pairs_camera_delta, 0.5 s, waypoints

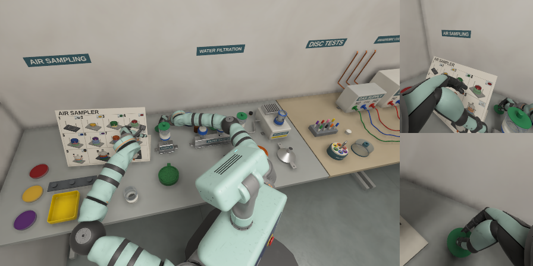R -248 -39 1304, -57 65 50, -29 -73 61, 2, tips 13 28 104, 13 48 105, 6 37 58. L -277 -5 934, 32 -3 95, 87 40 -28, 74, tips 13 4 105, 17 -82 105, 4 -82 105. Base. Camera 996, 6 -66 -75

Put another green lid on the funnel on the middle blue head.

R: position x=+19 y=-53 z=-80 rotation rx=-0.1 ry=-0.4 rz=-0.2 grip=-2 thumb thumb_x=+2 thumb_y=+13 thumb_z=-5 index index_x=+2 index_y=-13 index_z=-5 middle middle_x=+0 middle_y=+0 middle_z=-3 | L: position x=+0 y=+0 z=+0 thumb thumb_x=+0 thumb_y=+0 thumb_z=+0 index index_x=+0 index_y=-1 index_z=+0 middle middle_x=+0 middle_y=+0 middle_z=+0
